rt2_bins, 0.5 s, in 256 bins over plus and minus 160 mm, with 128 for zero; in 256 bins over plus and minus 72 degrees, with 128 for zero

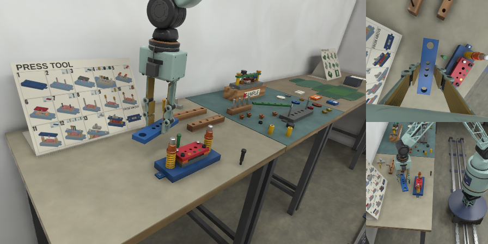R 809 -18 949, 2 -1 -100, -99 13 -2, 49. Base. Camera 491 623 1292, 31 -85 -42, -92 -38 10

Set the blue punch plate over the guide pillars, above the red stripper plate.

0 46 143 176 128 128 102 198 128 128 128
